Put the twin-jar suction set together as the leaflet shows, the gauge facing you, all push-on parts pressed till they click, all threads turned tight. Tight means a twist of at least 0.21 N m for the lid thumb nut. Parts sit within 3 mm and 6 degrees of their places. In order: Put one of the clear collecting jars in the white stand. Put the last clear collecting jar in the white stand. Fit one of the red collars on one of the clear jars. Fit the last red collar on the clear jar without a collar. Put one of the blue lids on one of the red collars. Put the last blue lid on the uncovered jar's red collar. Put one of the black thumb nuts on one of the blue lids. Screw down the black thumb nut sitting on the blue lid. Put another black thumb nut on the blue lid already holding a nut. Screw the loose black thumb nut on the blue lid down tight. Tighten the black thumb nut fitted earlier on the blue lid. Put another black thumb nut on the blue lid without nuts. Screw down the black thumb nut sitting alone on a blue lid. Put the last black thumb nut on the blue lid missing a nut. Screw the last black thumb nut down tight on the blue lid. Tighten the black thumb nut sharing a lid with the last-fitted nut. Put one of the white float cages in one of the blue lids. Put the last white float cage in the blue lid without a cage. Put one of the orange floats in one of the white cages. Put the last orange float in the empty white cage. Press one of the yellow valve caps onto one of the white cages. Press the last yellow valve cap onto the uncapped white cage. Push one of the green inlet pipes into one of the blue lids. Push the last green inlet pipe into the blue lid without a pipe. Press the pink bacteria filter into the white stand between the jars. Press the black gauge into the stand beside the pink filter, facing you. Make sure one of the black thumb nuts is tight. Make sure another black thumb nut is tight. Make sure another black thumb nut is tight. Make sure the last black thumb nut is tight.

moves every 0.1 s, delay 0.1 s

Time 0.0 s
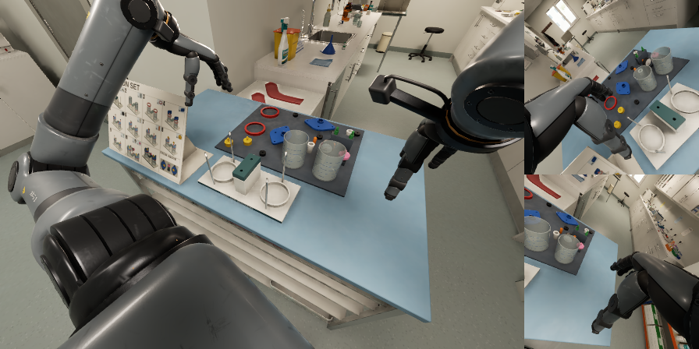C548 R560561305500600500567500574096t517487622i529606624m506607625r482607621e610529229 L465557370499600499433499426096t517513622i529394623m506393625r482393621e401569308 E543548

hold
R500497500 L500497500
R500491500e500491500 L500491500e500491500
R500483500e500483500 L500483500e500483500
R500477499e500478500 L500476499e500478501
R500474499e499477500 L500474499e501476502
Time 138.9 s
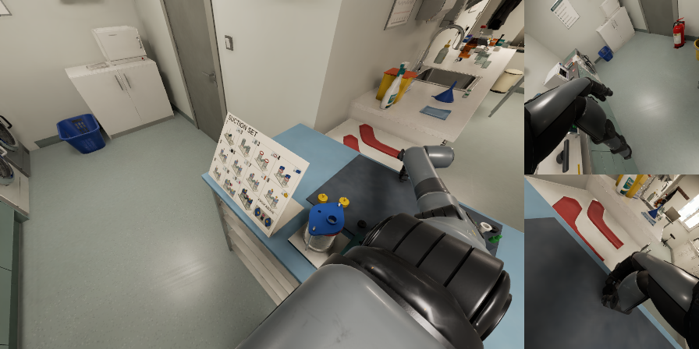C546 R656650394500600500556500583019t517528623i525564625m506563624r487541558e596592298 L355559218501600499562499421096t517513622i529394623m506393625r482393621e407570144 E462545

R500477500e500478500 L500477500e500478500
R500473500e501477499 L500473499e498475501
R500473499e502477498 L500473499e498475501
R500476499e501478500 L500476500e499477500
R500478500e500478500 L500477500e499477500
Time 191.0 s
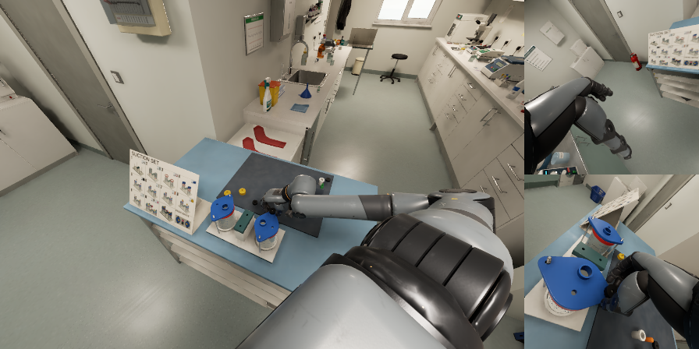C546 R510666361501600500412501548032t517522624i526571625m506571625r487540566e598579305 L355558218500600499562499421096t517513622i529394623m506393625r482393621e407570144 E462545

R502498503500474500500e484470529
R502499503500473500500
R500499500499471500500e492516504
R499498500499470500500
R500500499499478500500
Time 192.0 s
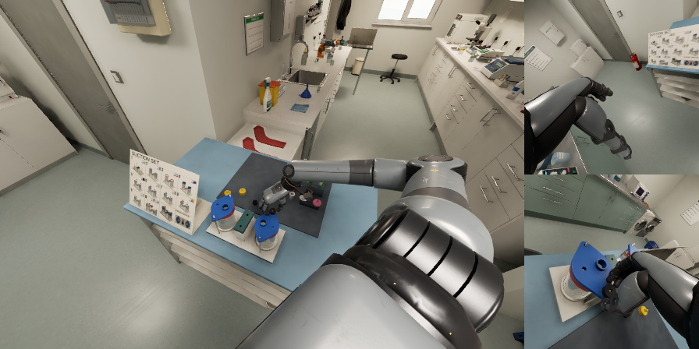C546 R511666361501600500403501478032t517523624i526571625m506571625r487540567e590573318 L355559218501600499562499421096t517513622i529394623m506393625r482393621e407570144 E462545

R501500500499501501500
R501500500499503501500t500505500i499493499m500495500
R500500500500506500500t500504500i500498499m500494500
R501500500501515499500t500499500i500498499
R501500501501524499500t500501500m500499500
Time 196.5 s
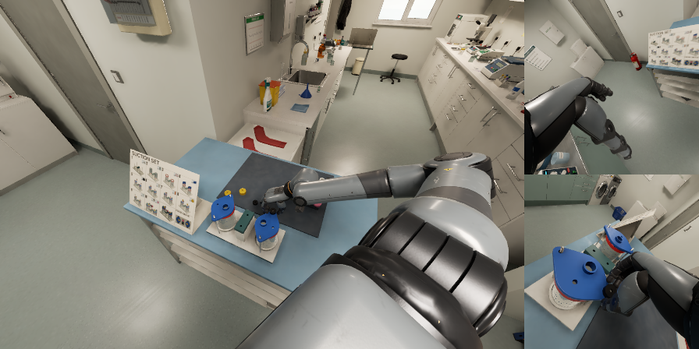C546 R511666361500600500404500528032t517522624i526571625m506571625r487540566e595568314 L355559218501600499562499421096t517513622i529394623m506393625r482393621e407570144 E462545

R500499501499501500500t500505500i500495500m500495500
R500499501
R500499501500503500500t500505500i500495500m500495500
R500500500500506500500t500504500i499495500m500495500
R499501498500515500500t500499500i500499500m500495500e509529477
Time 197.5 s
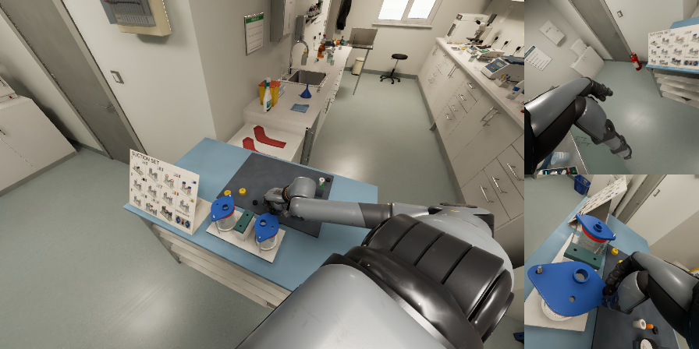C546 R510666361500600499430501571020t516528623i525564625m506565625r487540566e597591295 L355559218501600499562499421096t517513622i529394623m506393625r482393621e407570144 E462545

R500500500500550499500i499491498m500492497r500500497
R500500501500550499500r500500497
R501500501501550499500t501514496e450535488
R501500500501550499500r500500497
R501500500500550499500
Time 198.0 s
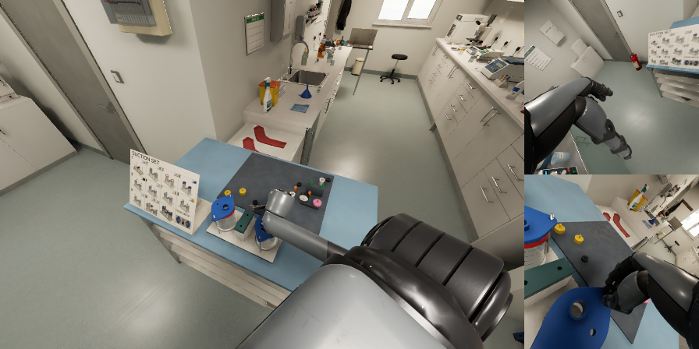C546 R511666362499600500516500599019t517529623i525564625m506564624r487540561e576618278 L355559218501600499562499421096t517513622i529394623m506393625r482393621e407570144 E462545

R501500500499550499500e443517507
R501500499500546499500r500501498
R501500499500529499500
R501499499499511499500
R501499498r500501499
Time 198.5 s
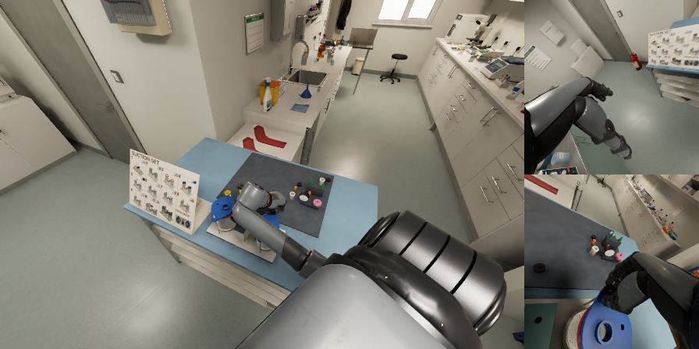C546 R511666361500600500583500555019t517529623i525564625m506564624r487541557e549626279 L355559218501600499562499421096t517513622i529394623m506393625r482393621e408570144 E462545

R501500498500500500500t500513497m500494498
Rt500515496m500493498r500501499
R500499499500500500500
hold
Rm500493497
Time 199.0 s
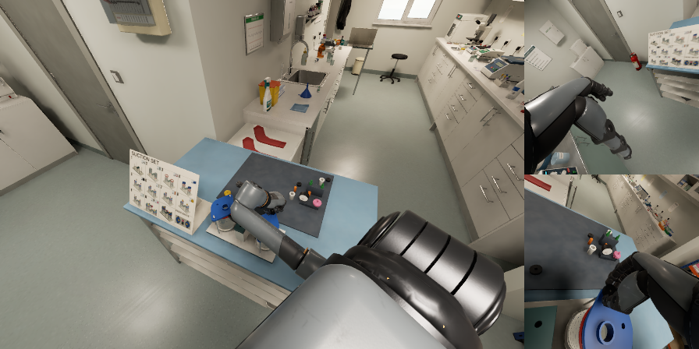C546 R511666362500600500585500553019t516529623i525564625m506564625r486543556e548626280 L355559218501600499562499421096t517513622i529394623m506393625r482393621e407570144 E462545

hold
R501500499500500500500
hold
R500499499
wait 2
R501500499t500507499i500496499m500496499
Rt500501500i500500501m500499500
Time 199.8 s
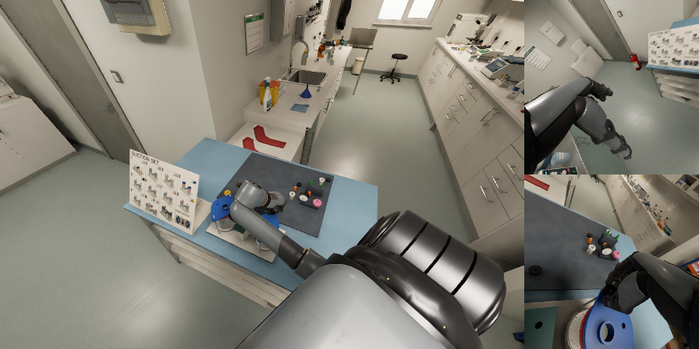C546 R511666362501600500585500552019t516529623i525564625m506564625r486543556e547626280 L355559218501600499562499421096t517513622i529394623m506393625r482393621e407570144 E462545

R501500499499498500500t500499500i500501500m500501500
R501500500t500499500i500502500m500502500
R500499500t500498499i500502499m500502499
R501497500t500498500i500503500m500503500
R505487502t500492500i501509500m500508500r500499504
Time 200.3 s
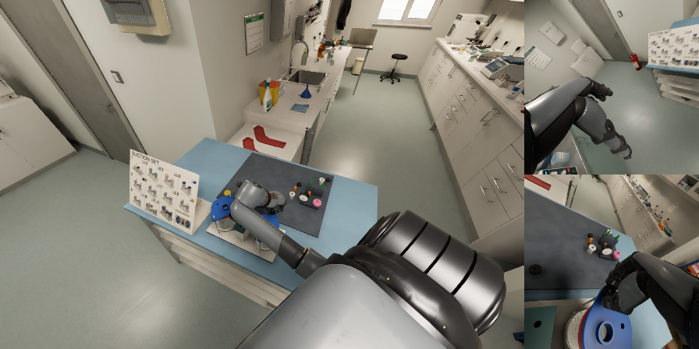C546 R511666362501600499585500553024t516526623i525567625m506566625r486543556e547626280 L355559218501600499562499421096t517513622i529394623m506393625r482393621e407570144 E462545

R512477506500497500500t500491500i501509500m500509500r500499505
R526476513500494501500r500499505
R540482519500492501500t500497500r500499506
R547486522500491500500r500499505e534492503
R549488523500490500500r500499504
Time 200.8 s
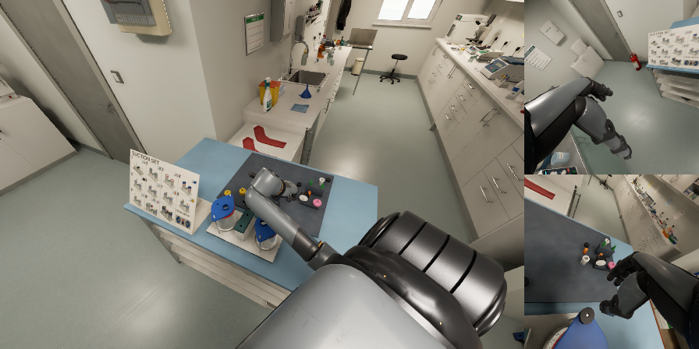C546 R525656368500600499579501561042t516517623i526576625m506576625r487541563e555625281 L355559218501600499562499421096t517513622i529394623m506393625r482393621e407570145 E462545

R550489523500490500500r500500502
R549490523501491500500
R548490523501491500500r500500501e529487501
R548490523501491500500e529486502
R550491523500491500500
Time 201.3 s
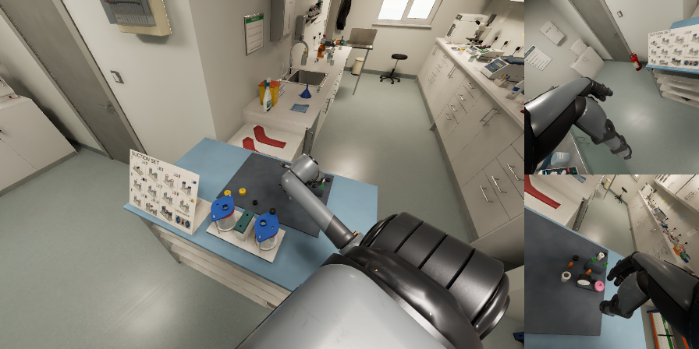C546 R551650381500600499567501575042t516517624i526576625m506576625r487540566e572619282 L355559218501600499562499421096t517513622i529394623m506393625r482393621e407570144 E462545

R550492523500491500500
R549492523501491500500
R549493523501491500500
R549492523501491500500e520482508
R549492522501491500500
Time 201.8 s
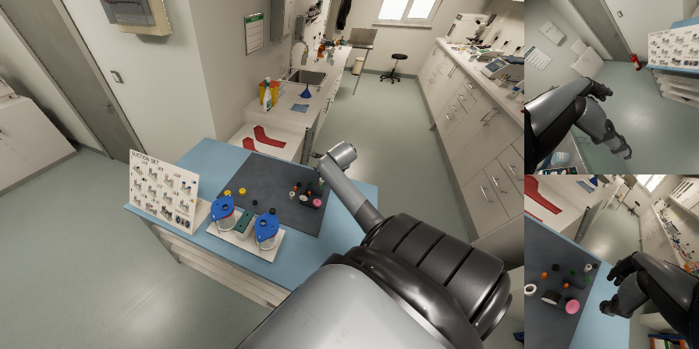C546 R578646394500600499552501585042t516517624i526576625m506576625r487540567e583611285 L355559218501600499562499421096t517513622i529394623m506393625r482393621e407570144 E462545

R549493522501491500500
R550493523500491500500
R550493523500491500500
R549494523501491500500
R548494523501491499500
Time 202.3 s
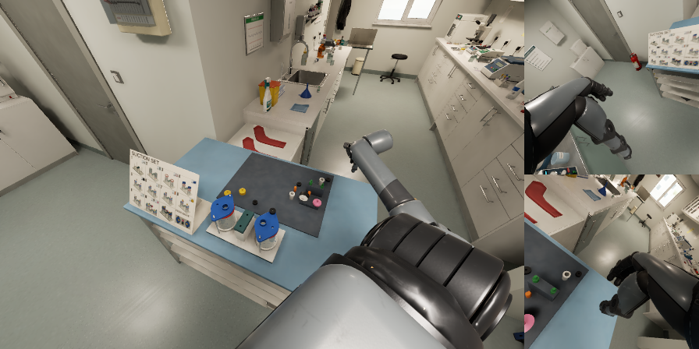C546 R605642406499600499536501593042t516517624i526576625m506576625r487540567e591601293 L355559218501600499562499421096t517513622i529394623m506393625r482393621e407570144 E462545

R546494521500491499500
R537496517500493500500
R527497512501496500500
R514499506501498499500
R504500502
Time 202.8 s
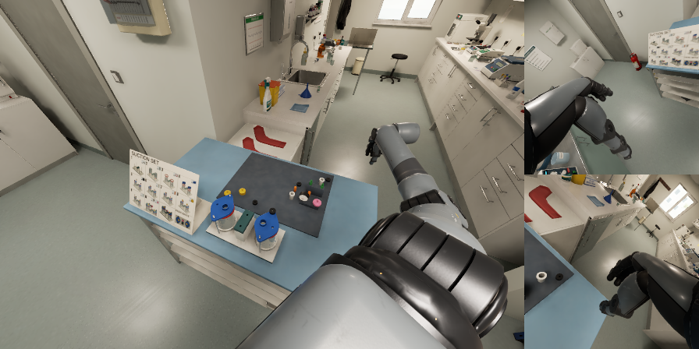C546 R624639415499600500524500597042t516517624i526576625m506576625r487540567e591589306 L355559218501600499562499421096t517513622i529394623m506393625r482393621e407570144 E462545

hold
hold
R500500499
hold
B504500502
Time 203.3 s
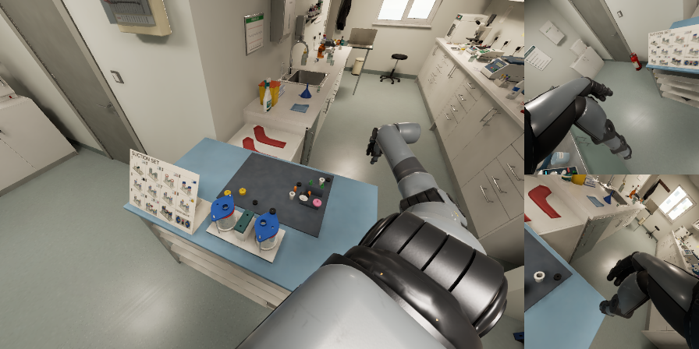C546 R625639416500600500524500597042t516517624i526576625m506576625r487540567e591589307 L355559218501600499562499421096t517513622i529394623m506393625r482393621e407570144 E462545

B517500507
B532500515
B543501524
R492503508 B545502528
L494503505 B538502523
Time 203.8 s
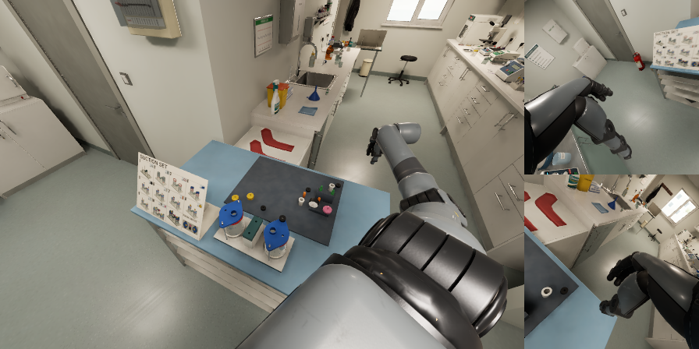C546 R624639416500600500524500597042t516517624i526576625m506576625r487540567e593589305 L355558218500600500562500422096t517513622i529394623m506393625r482393621e407570144 E462545

R499499499 B523501513
R507496492
hold
L512495488
R504499496
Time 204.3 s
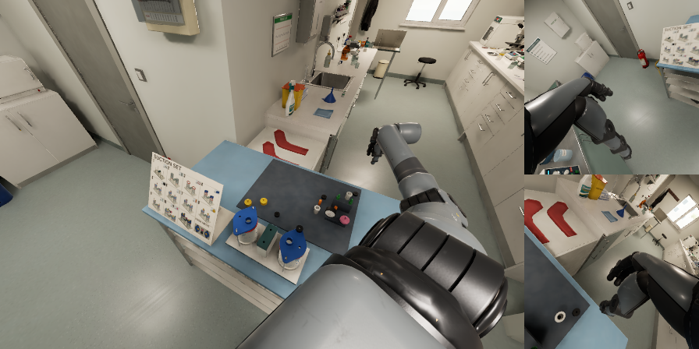C546 R625639415500600500524500597042t516517624i526576625m506576625r487540567e592589307 L356559218501600499562499421096t517513622i529394623m506393625r482393621e408571144 E462545

hold
hold
hold
hold
R504498495
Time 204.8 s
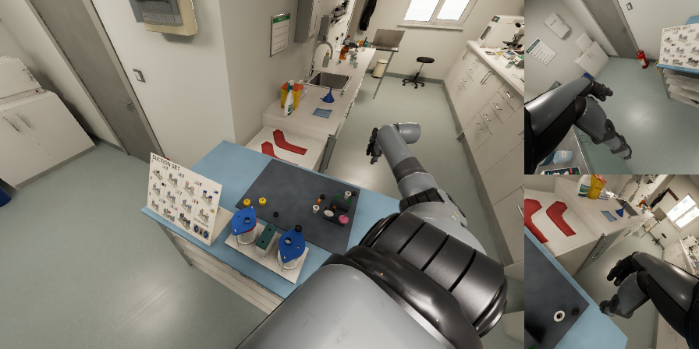C546 R625640415501600499524500597042t516517624i526576625m506576625r487540567e593589306 L356559218501600499562498421096t517513622i529394623m506393625r482393621e409570143 E462545

hold
R501501500 L501501499 B500500500
R498506503e500505500 L497506503e500505500
R497511503e500511500 L496511504e499510500
R498515501e500516500 L499516502e499515500
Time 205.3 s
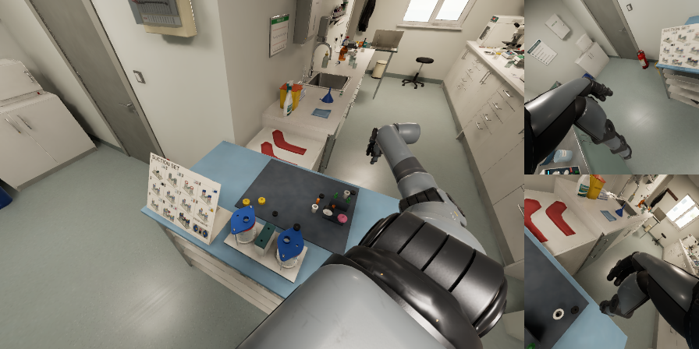C546 R625639416500600500524500597042t516517624i526576625m506576625r487540567e591588308 L355559218500600499562499421096t517513622i529394623m506393625r482393621e407570144 E462545

R500519499e500519500 L501519499e500519500
R502524498e499522500 L502523497e501523500
R502526499e499523501 L501526498e502525499
R500525500e499523500 L500526500e502524499
R498522501e500522500 L499523502e500522500
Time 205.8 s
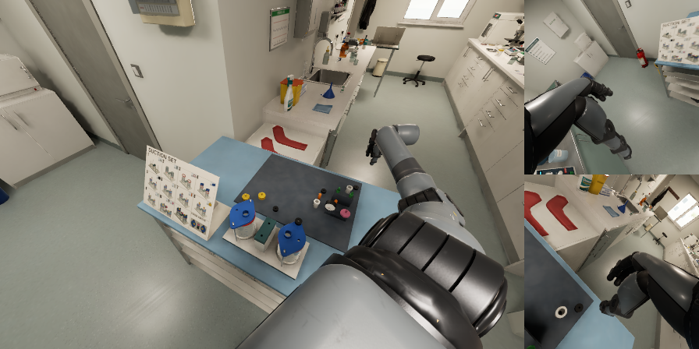C546 R625641416500600500524500597042t516517624i526576625m506576625r487540567e590588308 L355560218500600500562499422096t517513622i529394623m506393625r482393621e407570145 E462545

R499520501e500521500 L499521501e499520500
R500521500e500521500 L500521500e500521500
R501521499e500521500 L501521499e500521500
R500521499e500521500 L501521499e500521500
R500520500e500520500 L500520500e500520500
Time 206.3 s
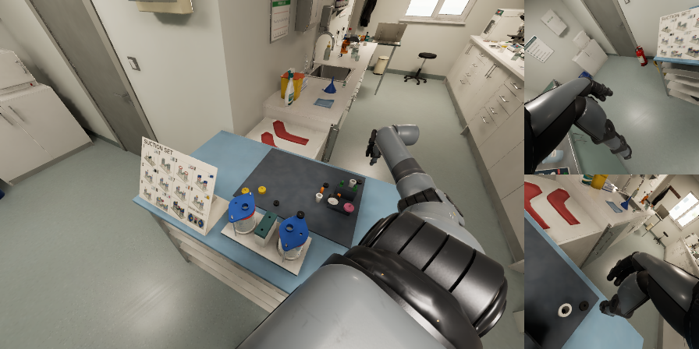C546 R625641416500600500524500597042t516517624i526576625m506576625r487540567e591588308 L355561218501600499562499421096t517513622i529394623m506393625r482393621e408570144 E462545

R500518501e500519500 L499518500e499519501
R500518500e500520500 L499519500e499519501
R500519500e500520500 L500519500e500519500
R500521499e500520500 L501521500e500520500
R500520500e500519500 L501519500e500520500
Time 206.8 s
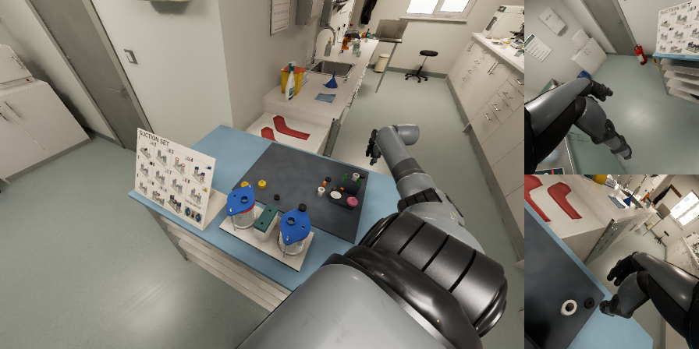C546 R625641416500600500524500597042t516517624i526576625m506576625r487540567e591588308 L355560218501600499562499421096t517513622i529394623m506393625r482393621e408570144 E462545

R500519500e500519500 L500519500e500519500
R500518500e501519500 L500518500e499518500
R500518500e501520500 L500519500e499519500
R500517500e501520500 L500517499e498519501
R500514500e501518499 L500514499e498516501
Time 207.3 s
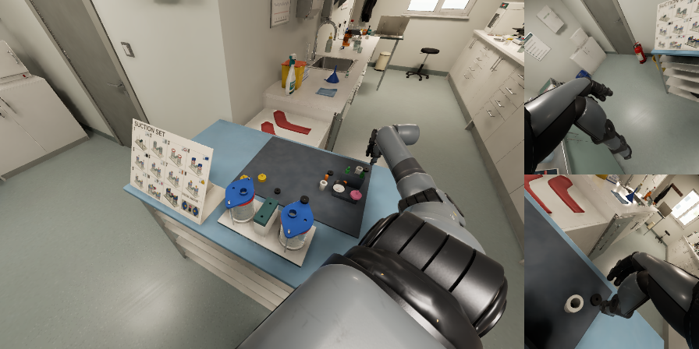C546 R625641416500600500524500597042t516517624i526576625m506576625r487540567e591588308 L356560218501600499562499421096t517513622i529394623m506393625r482393621e408570144 E462545

R500508500e501511499 L500508500e498510501
R500503500
hold
hold
hold
R501511498
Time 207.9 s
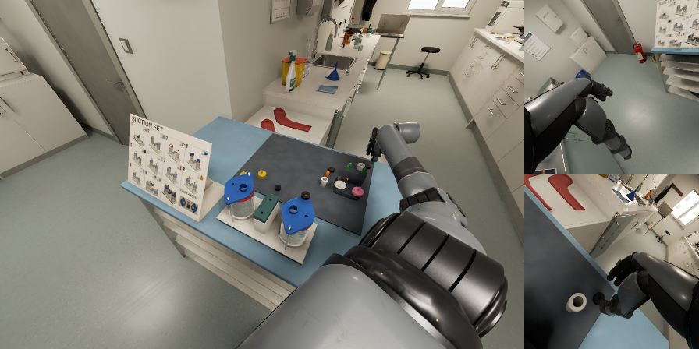C546 R625639416500600500524500597042t516517624i526576625m506576625r487540567e591589308 L355558218501600499562499421096t517513622i529394623m506393625r482393621e407570145 E462545

R502522497
R502526498
R501522500
R500519500
R500514499
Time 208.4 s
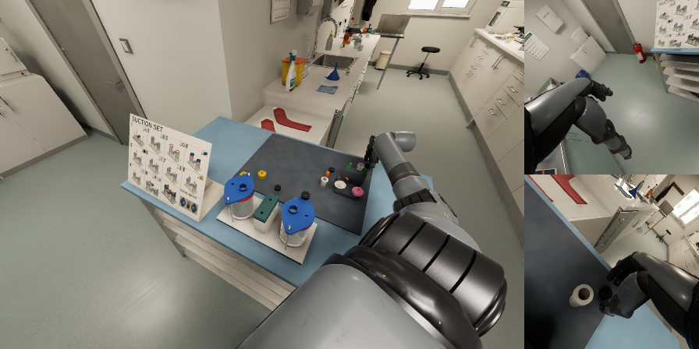C546 R626649415500600500524500597042t516517624i526576625m506576625r487540567e589591309 L355558218501600499562499421096t517513622i529394623m506393625r482393621e407570144 E462545

R500507499
hold
Rt501500500
Ri500499500
Rt501503500i500497500m500497500 L500500501
R500502500t500505500i499494500m500495500
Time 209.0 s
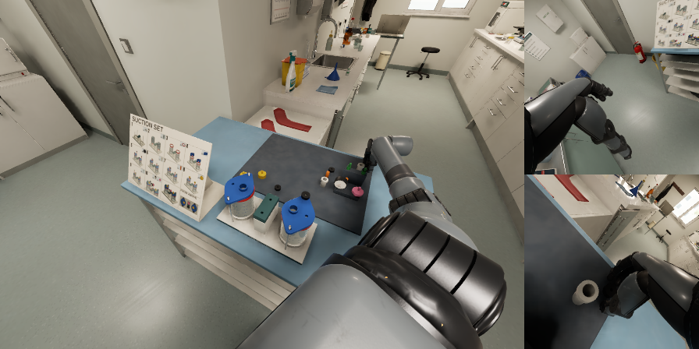C546 R626652415500600500524500597042t516518624i526576625m506576625r487540567e588592310 L356559218501600499562499421096t517513622i529394623m506393625r482393621e407570145 E462545

R500501499m500495500
R500500499t500505500i499494500m500495500
Rt500504500i499494500m500495500
Rt500504500i499494500m500495500
Rt500504500i499493500m500495500
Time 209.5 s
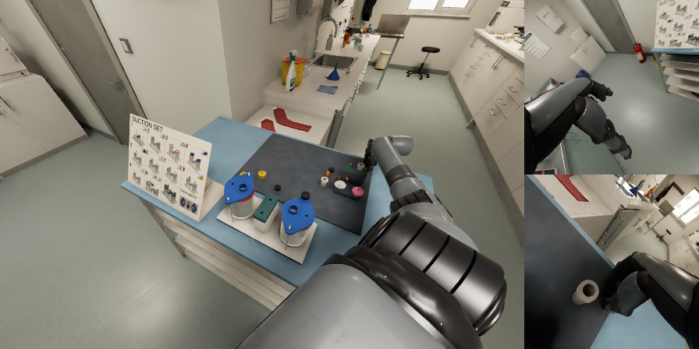C546 R625652415500600500524500597029t516523624i526569625m506568625r487540567e588592309 L355559218501600499562499421096t517513622i529394623m506393625r482393621e407570145 E462545

Rt500505500i499493499m500495500
Rt500505500i499493499m500495500
Rt500501500i500497500m500499500
Rt501506499i500496499m500498499r500500499
Rt502513497i499493498m500495498r500500497
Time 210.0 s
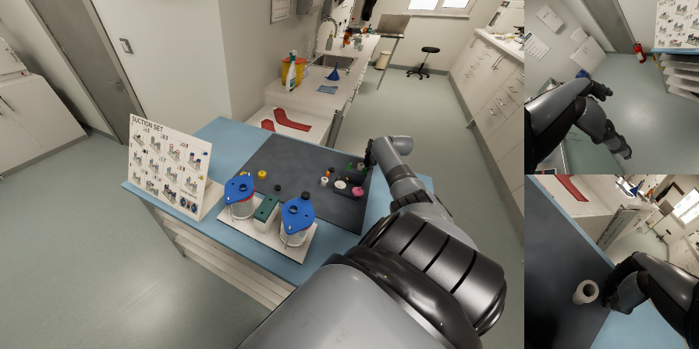C546 R625652415500600500524500597022t516525624i525564625m506564625r487540567e588592309 L355559218501600499562499421096t517513622i529394623m506393625r482393621e407570145 E462545

Rt502517495i499491497m500493497
Rr500500497
R500499500t502517495i499490497m500492497r500500497
R500498500r500500497
R500496500r500500497
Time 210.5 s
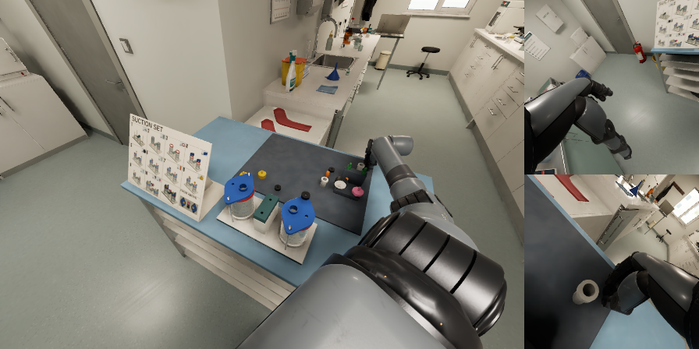C546 R625652415500600500524500597019t517527623i525563625m506563625r487540562e588592309 L355559218501600499562499421096t517513622i529394623m506393625r482393621e407570145 E462545

hold
Rr500501497
hold
R500500501
Rr500501498
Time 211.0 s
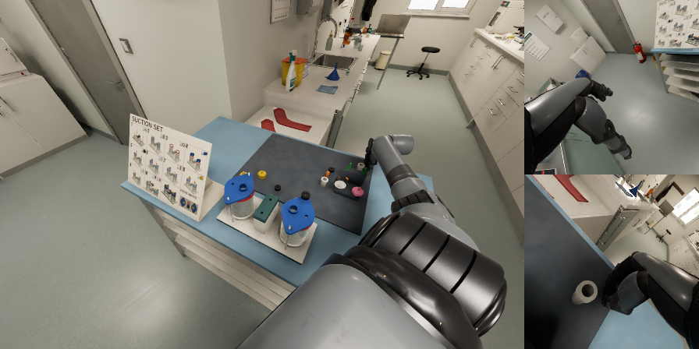C546 R625651415500600500524500597019t517527623i525563625m506563625r487541558e588592308 L355559218501600499562499421096t517513622i529394623m506393625r482393621e407570145 E462545

hold
hold
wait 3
R499500499
hold
R500499500
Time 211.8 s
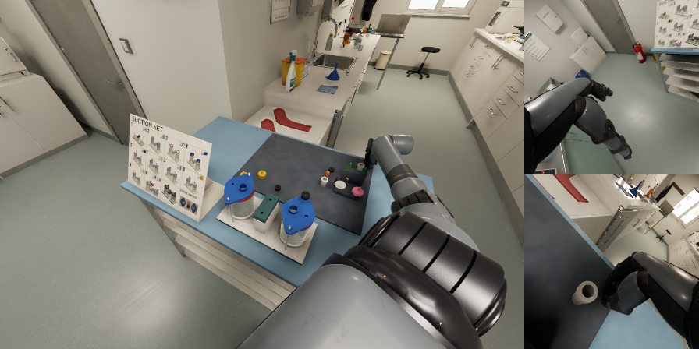C546 R625651415500600500524500597019t517527623i525563625m506563625r487542557e588592308 L355559218501600499562499421096t517513622i529394623m506393625r482393621e407570144 E462545

hold
R500498500 L500499500
R500495500e500495500 L500495500e500495500
R500490500e500489500 L500489500e500489500
R500484500e500483500 L500484500e501483500
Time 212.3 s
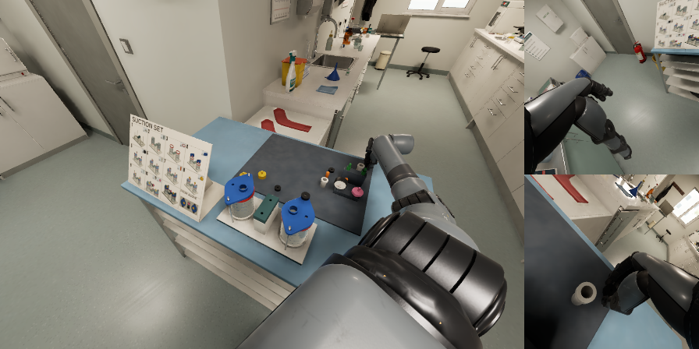C546 R625650415500600500524500597019t517527623i525563625m506563625r487542557e589592308 L355558218501600499562499421096t517513622i529394623m506393625r482393621e407571144 E462545

R500480499e500481500 L500480500e500480500
R500475500e501479499 L500475499e499477501
R500475500e502479499 L500475499e498477501
R500477500e501479499 L500477500e499478501
R500480500e500480500 L500480500e500479500
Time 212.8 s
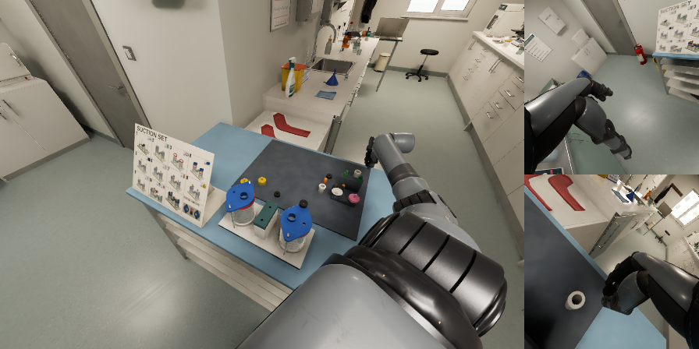C546 R625649415500600500524500597019t517527623i525563625m506563625r487542557e589592308 L355557218501600499562499421096t517513622i529394623m506393625r482393621e406570145 E462545

R500481500e500481500 L500481500e500481500
R500482500e500481500 L500482500e500482500
R500480500e500481500 L500481500e500481500
R500480500e500481500 L500481500e500481500
R499481500e500481500 L500481500e500481500
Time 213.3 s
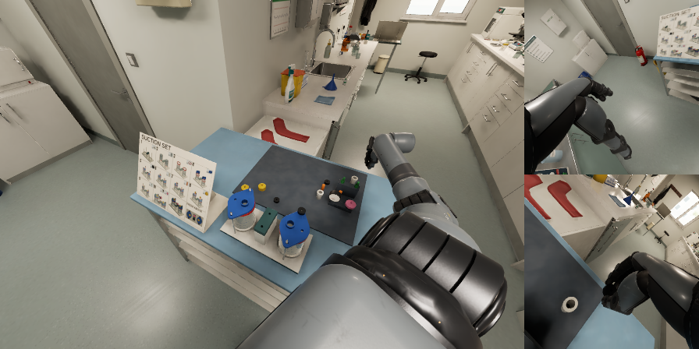C546 R625648415500600500524500597019t517527623i525563625m506563625r487542557e589592308 L355556218501600499562499421096t517513622i529394623m506393625r482393621e406570145 E462545

R500483499t501516496r500501500e499481500 L500483500e501482500
R500480500e500480500 L500480500e500480500
R500480500e500480500 L500480500e500480500
R500481500e500481500 L500481500e500481500
R500481500e500481500 L500481500e500481500
